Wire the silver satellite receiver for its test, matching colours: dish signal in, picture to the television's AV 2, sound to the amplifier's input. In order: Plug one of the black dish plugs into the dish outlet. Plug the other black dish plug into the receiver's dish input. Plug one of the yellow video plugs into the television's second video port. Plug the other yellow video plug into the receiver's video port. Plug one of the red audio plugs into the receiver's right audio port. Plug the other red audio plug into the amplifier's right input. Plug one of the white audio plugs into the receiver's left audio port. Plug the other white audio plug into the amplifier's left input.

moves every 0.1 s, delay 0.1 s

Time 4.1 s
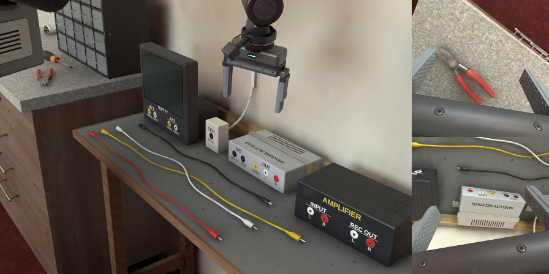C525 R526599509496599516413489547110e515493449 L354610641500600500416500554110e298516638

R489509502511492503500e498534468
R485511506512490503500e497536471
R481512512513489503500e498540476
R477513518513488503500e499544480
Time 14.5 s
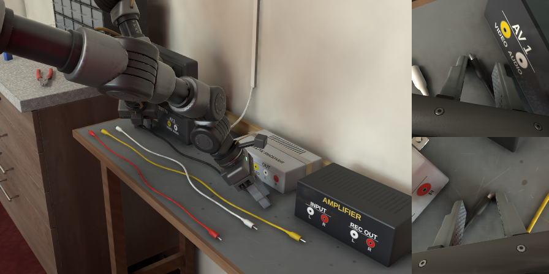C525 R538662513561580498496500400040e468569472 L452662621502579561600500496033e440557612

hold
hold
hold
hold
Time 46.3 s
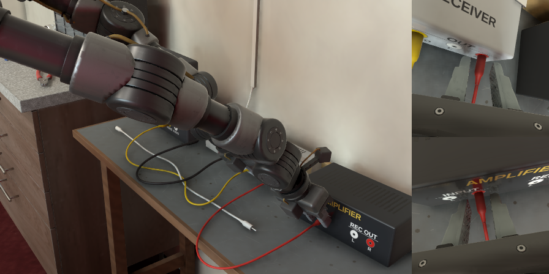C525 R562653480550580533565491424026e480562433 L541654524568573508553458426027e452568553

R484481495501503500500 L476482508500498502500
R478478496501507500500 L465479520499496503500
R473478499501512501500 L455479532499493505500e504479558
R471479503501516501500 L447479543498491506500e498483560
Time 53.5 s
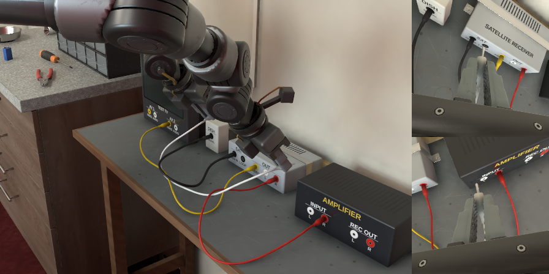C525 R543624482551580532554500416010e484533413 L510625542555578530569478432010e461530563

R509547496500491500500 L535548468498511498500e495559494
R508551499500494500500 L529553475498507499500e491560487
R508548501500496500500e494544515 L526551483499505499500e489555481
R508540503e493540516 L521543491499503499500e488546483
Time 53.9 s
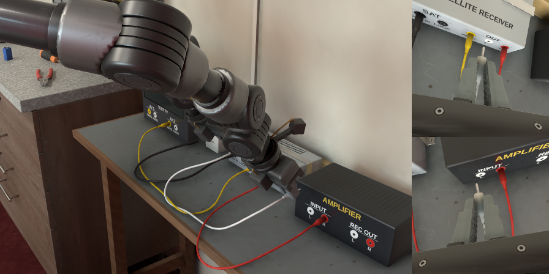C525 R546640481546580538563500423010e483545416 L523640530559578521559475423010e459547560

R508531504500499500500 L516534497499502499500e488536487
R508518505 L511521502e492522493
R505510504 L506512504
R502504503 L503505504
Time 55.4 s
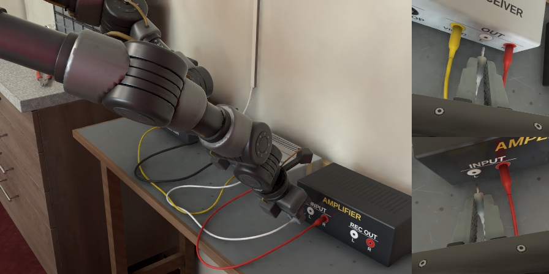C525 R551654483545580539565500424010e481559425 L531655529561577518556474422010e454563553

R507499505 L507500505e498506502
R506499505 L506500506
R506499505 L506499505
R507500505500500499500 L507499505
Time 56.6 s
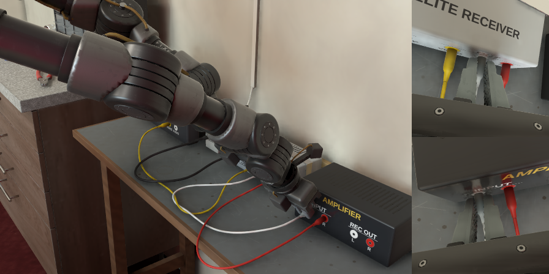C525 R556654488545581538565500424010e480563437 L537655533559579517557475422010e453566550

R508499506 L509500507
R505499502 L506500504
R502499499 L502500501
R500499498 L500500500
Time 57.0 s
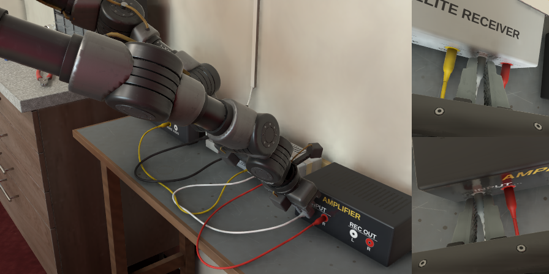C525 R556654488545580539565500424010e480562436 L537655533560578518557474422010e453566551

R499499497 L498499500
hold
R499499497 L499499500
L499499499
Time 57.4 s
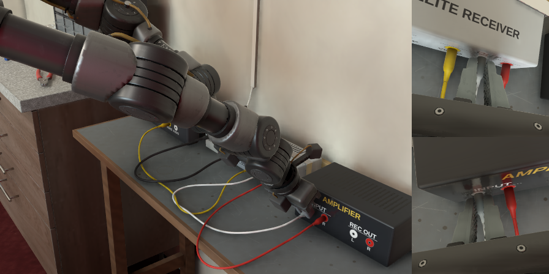C525 R556654488546580539565500424010e481562434 L537655533561577518556474422010e453565553

hold
hold
R499499497500500500516 L498499499500500500516
hold
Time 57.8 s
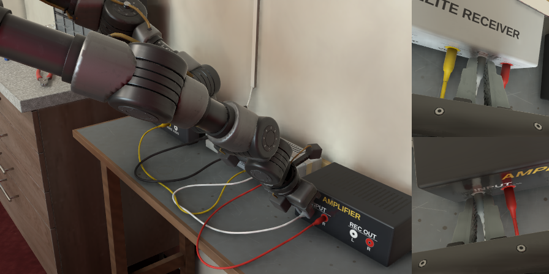C525 R556654488546580540565500424010e480562434 L537655533561577518557474422011e453565552

hold
hold
R499500501 L500500502
hold
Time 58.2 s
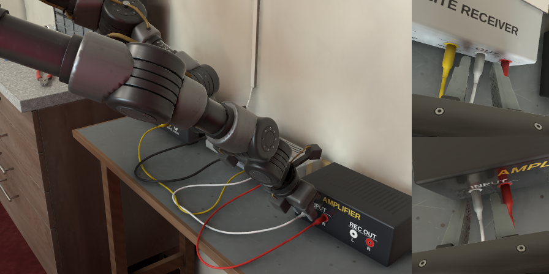C525 R556654487546580539565500424026e480562433 L536655532561577518556474422027e453565552

R499498501 L499499501
R497494498 L495494499
R493486492 L490486496501500500500
R488477487 L483477494
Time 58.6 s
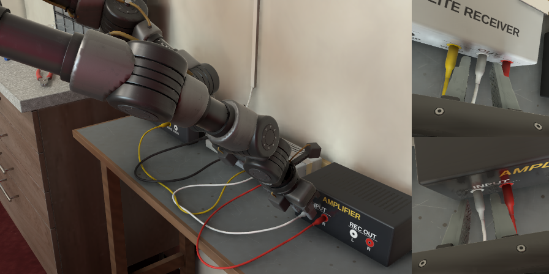C525 R555653487546580539565500424026e481561432 L535654532561577518557474422027e454565554

R484466481500500500519 L477467492503500502519
R481458476 L472458490504500503500
R481455473 L471454488505500504500
R482456473 L472455488506500504500e507471495
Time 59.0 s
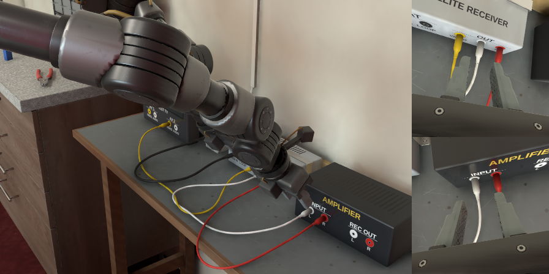C525 R548637478546580539565499424045e482545412 L524638528558578522557479420042e458553561

R486464478 L477463490506500504500
R491475484 L484475493504500503500
R495486492 L490486497502499502500
R498494497 L496494500
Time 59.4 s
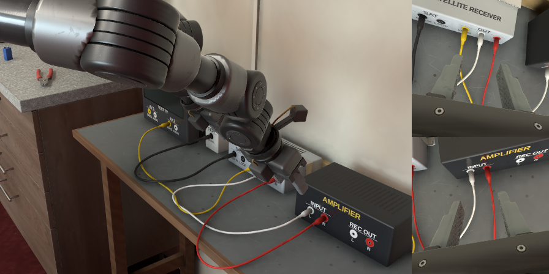C525 R544626471546580539565500424045e481537402 L517627525556579526557486419046e459546559

L499499500501500501500
R500500500
hold
hold
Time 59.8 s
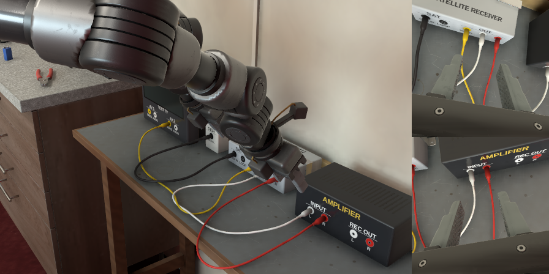C525 R544625470546580539565500424045e480536401 L517626525555579527558487419046e459545558

hold
hold
hold
hold
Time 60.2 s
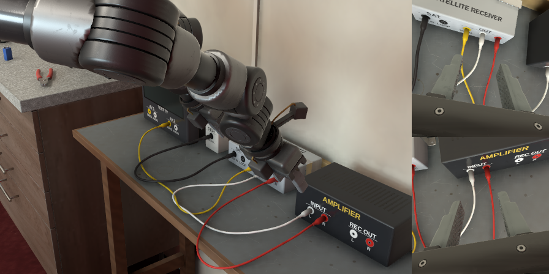C525 R544625470546580539565500424045e480536401 L517626525555579527558487419046e459545558

hold
hold
hold
hold
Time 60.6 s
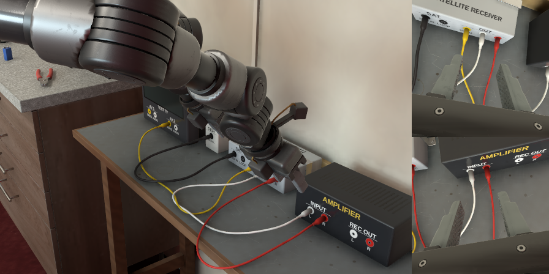C525 R544625470546580539565500424045e480536401 L517626525555579527558487419046e459545558

done
